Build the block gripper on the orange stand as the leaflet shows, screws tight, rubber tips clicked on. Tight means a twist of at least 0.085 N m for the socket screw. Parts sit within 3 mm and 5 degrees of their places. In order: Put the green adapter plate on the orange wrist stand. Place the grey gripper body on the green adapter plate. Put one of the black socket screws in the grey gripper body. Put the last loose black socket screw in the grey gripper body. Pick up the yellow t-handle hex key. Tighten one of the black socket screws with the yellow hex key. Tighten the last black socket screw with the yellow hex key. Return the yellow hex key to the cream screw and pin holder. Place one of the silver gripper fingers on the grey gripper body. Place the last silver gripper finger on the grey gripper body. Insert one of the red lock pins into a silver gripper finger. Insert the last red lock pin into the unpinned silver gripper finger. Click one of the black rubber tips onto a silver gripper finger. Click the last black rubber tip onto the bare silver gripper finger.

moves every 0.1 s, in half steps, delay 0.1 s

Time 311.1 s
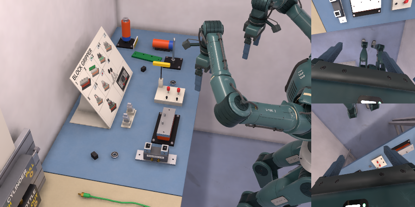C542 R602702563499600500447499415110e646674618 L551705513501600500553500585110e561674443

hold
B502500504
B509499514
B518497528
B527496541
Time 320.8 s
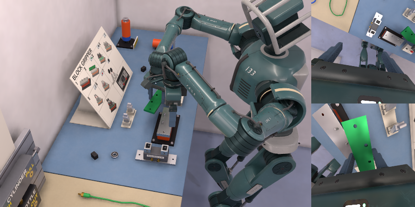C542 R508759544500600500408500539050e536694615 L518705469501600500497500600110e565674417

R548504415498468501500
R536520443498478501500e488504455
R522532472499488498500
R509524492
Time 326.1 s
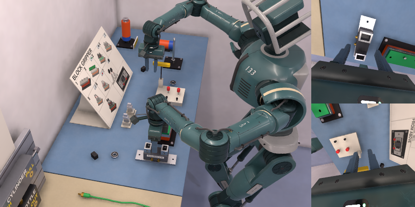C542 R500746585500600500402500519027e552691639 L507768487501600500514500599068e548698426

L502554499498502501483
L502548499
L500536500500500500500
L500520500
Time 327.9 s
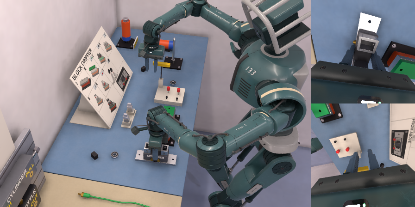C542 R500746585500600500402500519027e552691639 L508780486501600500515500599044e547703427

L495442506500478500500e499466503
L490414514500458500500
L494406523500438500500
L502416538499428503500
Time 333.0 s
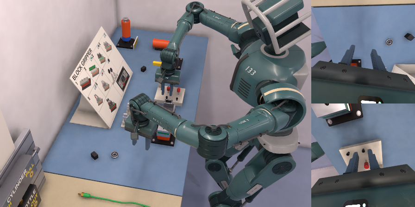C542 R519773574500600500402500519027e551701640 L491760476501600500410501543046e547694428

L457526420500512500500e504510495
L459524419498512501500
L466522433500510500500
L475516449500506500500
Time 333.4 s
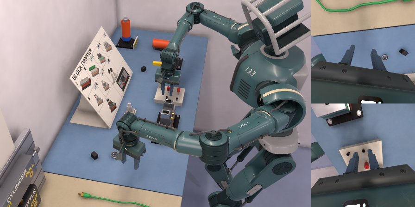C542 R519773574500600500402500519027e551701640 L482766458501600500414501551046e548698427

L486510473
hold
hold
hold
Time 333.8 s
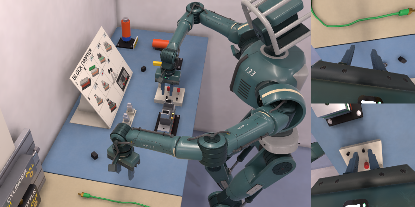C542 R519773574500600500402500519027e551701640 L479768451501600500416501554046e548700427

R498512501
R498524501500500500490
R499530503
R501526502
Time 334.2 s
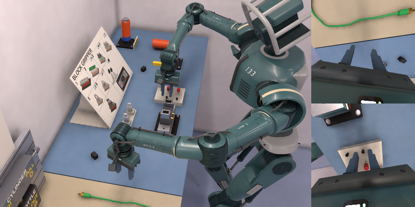C542 R518776575500600500402500519026e551702640 L479768451501600500416501554046e548700427

R500514500
hold
hold
R500500500500500500484
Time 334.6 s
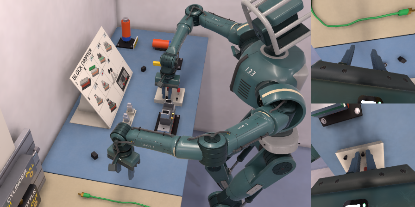C542 R518779575500600500402500519017e551704640 L479768451501600500416501554046e548700427

hold
hold
hold
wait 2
R500486500
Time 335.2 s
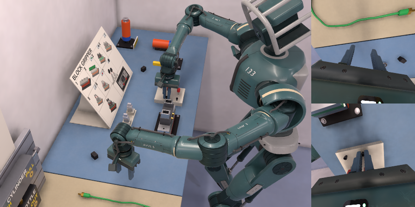C542 R518779575500600500402500519009e551704640 L479768451501600500416501554046e548700427

R500472500
R502466499
R500464493
R501456470e484472480
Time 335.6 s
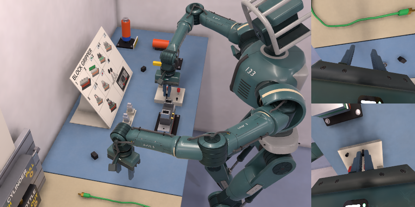C542 R518774575499600500402500519008e551702640 L479768451501600500416501554046e548700427

R505450443e469470463
R506448425
R506450418
R505452416
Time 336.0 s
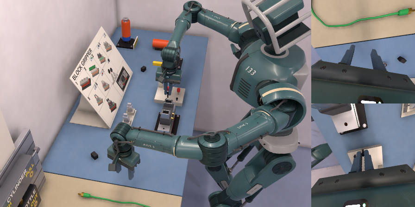C542 R519764564500600500402500519008e546696633 L479768451501600500416501554046e548699427

R507458419
R505486443
R503514469
R501520487
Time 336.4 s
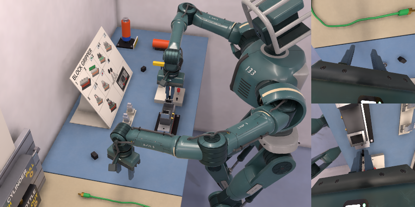C542 R521756548500600500402500519008e538693620 L479768451501600500416501554046e548699427

hold
hold
hold
R498506501
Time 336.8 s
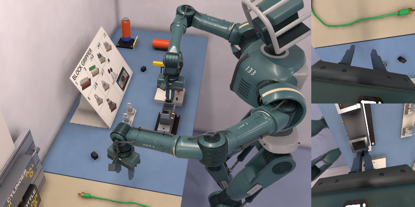C542 R521759546500600500402500519008e538694619 L479768451501600500416501554046e548699427

R498512501
R500512500
R500512500
R500512500
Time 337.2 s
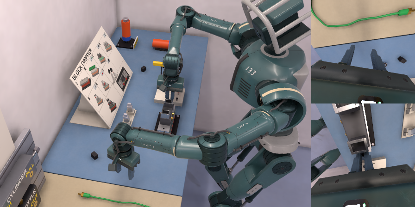C542 R521761546500600500402500519008e537695619 L479768451501600500416501554046e548699427

R500510500
hold
hold
hold
R500512500
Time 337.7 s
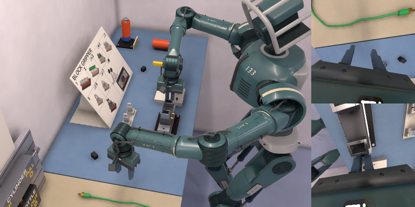C542 R521762546500600500402500519008e537696619 L479768451501600500416501554046e548699427

R500524500
R500524500
R500516500
R500506500
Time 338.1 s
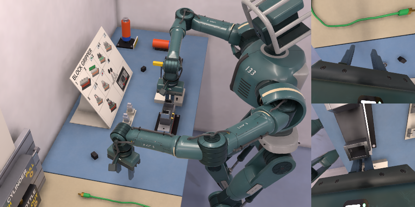C542 R521766546500600500402500519008e537698618 L479768451501600500416501554046e548699427

hold
hold
R500504500500500500514
R500502500
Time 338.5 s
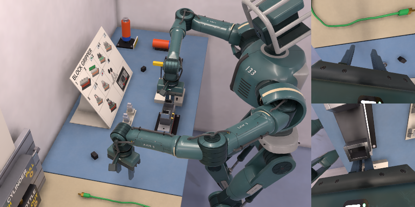C542 R521766546500600500402500519009e537698619 L479768451501600500416501554046e548699427

hold
hold
hold
hold
R499482503e503482505
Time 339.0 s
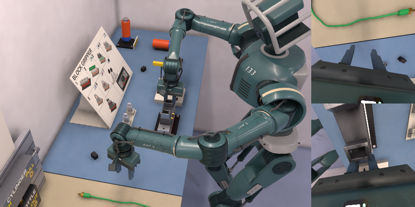C542 R521767546500600500402500519022e537698619 L479768451501600500416501554046e548699427

R504470509500500500504
R514482534
R523502562
R529514577
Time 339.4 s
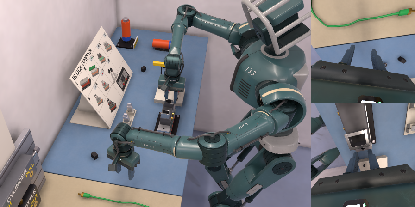C542 R523763553500600500402500519026e541696626 L479768451501600500416501554046e548700427

R530520579
R530524574
R528526568
R517532546
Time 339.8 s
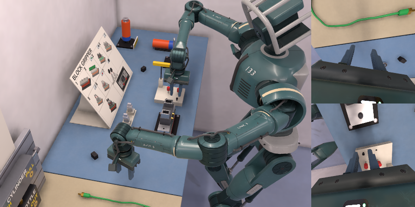C542 R529767568499600500402499519026e549698637 L479768451501600500416501554046e548700427

R506534520
R502524503
R500508500
hold
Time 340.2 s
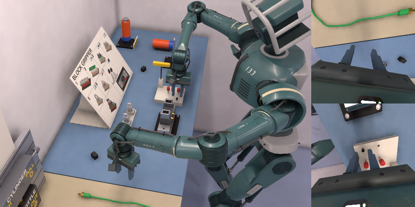C542 R531773572500600500402500519026e553701642 L479768451501600500416501554046e548700427

hold
R500512500
R500526500500500500490
R500530500e494508495
R500524500
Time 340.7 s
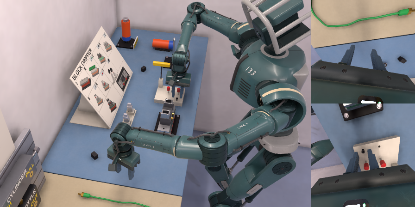C542 R531777572500600500402500519017e552703642 L479768451501600500416501554046e548699427

R500514500 L500500500
hold
hold
R500500500502500499484
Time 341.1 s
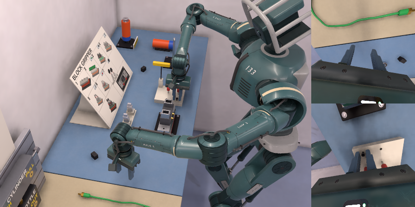C542 R531779572500600500402500519016e552703641 L479768451501600500416501554046e548699427

hold
hold
hold
hold
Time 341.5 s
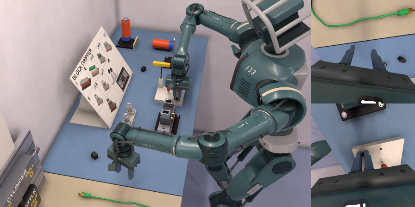C542 R531779572500600501402500519009e552703641 L479768451501600500416501554046e548699427

hold
R500486500
R500472500
R499466498
R500464493
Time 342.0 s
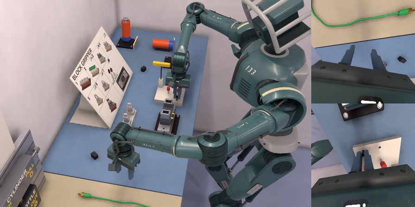C542 R531775572500600501402500519008e552702641 L479768451501600500416501554046e548699427

R503452469
R503442442
R505440419e452466438
R506444411500500500500e450464425
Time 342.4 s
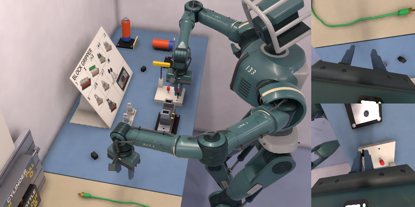C542 R531764563500600501402500519008e549698637 L479768451501600500416501554046e548699427

R505448409e454468420
R506448406e459470416
R504450404e465470410
R500454405
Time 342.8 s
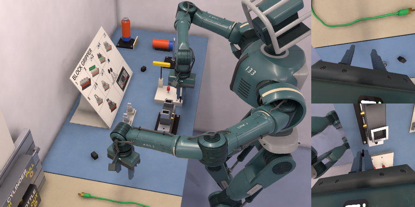C542 R533752543500600501402500519008e538690619 L479768451501600500416501554046e548699427

R486462403
R473472402
R460490406
R447506417
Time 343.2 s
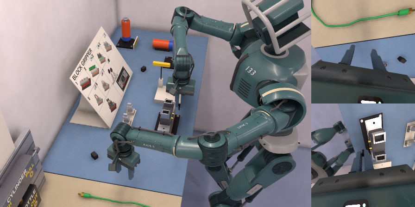C542 R529745522501600501402501519008e533686599 L479768451501600500416501554046e548699427

R436530442
R435552472
R452562494
R476558504
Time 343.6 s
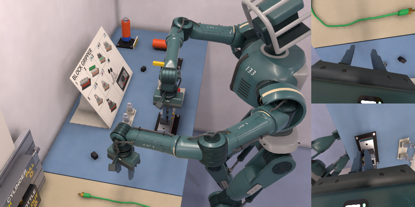C542 R516752511501600501402501519008e531691584 L479768451501600500416501554046e548699427

R489536505499500503500
hold
hold
hold
R499506503
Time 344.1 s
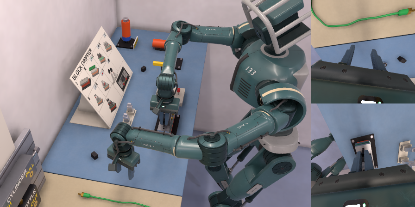C542 R514759511500600500402500519008e531695584 L479768451501600500416501554046e548699427

R499512503
R501514502
R500512500
R500510500
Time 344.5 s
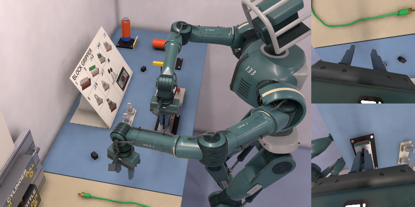C542 R514761512500600500402500519008e531696584 L479768451501600500416501554046e548699427

R500510500
hold
R500502500
hold
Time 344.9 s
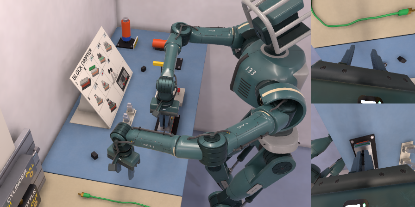C542 R514763512500600501402500519008e530697584 L479768451501600500416501554046e548699427

hold
R500512500
R500524500
R500524500
R500514500
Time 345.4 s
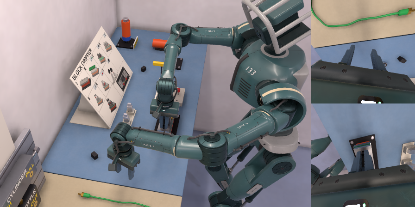C542 R514765512500600501402500519008e530698584 L479768451501600500416501554046e548699427

R500508500
hold
hold
R498504501500500500515
R498502501500500500514
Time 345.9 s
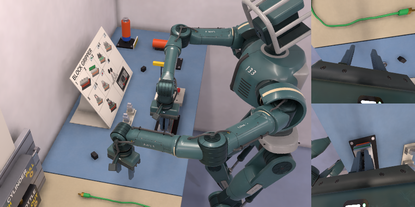C542 R514766512500600500402500519008e530699584 L479768451501600500416501554046e548699427

hold
hold
hold
hold
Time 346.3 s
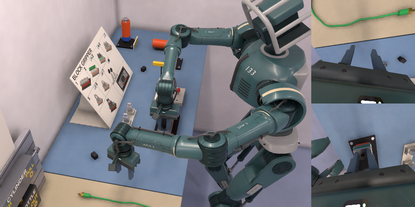C542 R514767512500600500402500519022e530699584 L479768451501600500416501554046e548699427

hold
R500482500
R502460499500502500516
R503430493500508500500
R504406492500520500500
